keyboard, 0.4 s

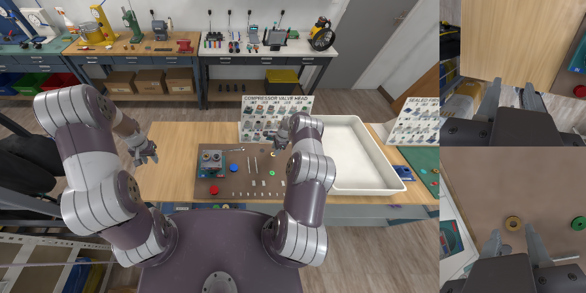R 331 801 531, 0 100 -1, -3 -1 -100, 40. L -318 645 373, 0 100 2, 100 0 4, 37. Base. Head 0 55. Camera 861, 0 82 57, 100 0 0

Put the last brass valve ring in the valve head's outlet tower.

R> f16 s1
